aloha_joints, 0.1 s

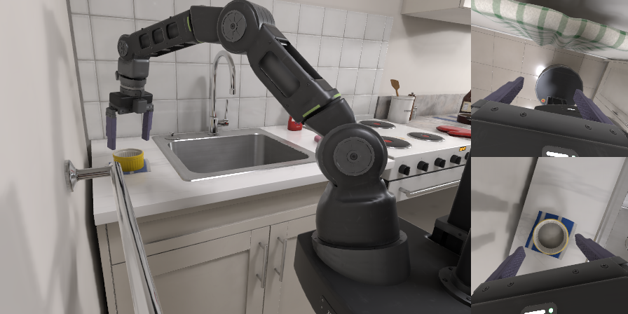R joints 38 25 -23 63 -1 65 0, 379 -725 1002, 11 -18 -98, -85 -52 0, 110. L joints 22 -19 33 126 -10 74 12, 327 197 1068, 0 0 -100, 0 -100 0, 110. Torso joints 541. Camera 461 147 1246, -42 -84 -33, -90 44 4
[0.390, -0.336, 0.571, 2.192, -0.173, 1.294, 0.202, 1.00, 0.670, 0.434, -0.410, 1.100, -0.016, 1.130, 0.001, 1.00, 0.541]

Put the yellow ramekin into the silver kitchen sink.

[0.390, -0.336, 0.571, 2.192, -0.173, 1.294, 0.202, 1.00, 0.704, 0.491, -0.402, 1.088, 0.011, 1.083, -0.018, 1.00, 0.541]
